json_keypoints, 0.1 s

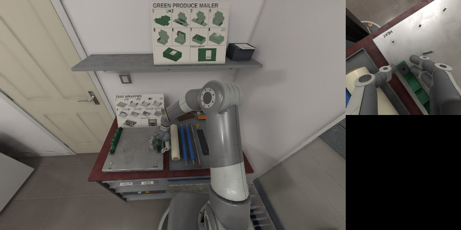R 442 304 69, -31 21 -93, 49 87 3, 36, tips 0 -30 176, 30 24 177, 0 29 179, -30 109 170. Base. Camera 22 165 816, 72 7 -69, 10 -99 0
{"arm": {"points": [479.0, 279.1, 180.6, 428.1, 280.2, 68.4, 455.6, 328.7, 70.2], "thumb": [0.0, -30.2, 176.1], "index": [30.3, 24.1, 177.1], "middle": [0.0, 28.9, 178.6], "ring": [-30.3, 108.6, 169.5]}, "base": [0.0, 0.0, 0.000]}

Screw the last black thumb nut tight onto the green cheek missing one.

{"arm": {"points": [479.0, 279.2, 181.0, 427.9, 279.9, 68.8, 455.9, 329.2, 70.7], "thumb": [0.0, -31.7, 176.0], "index": [30.3, 27.3, 177.7], "middle": [0.0, 29.2, 178.6], "ring": [-30.3, 120.7, 160.5]}}
